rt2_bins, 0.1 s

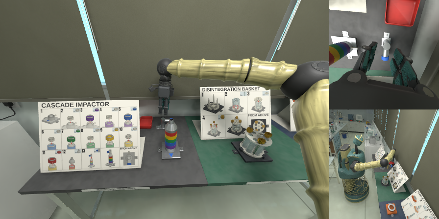R 693 92 146, 0 4 -100, 100 -3 0, 46. Base. Camera 140 12 471, 85 12 -51, 14 -99 0

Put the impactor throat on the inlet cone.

0 130 129 119 128 128 139 150 128 128 128
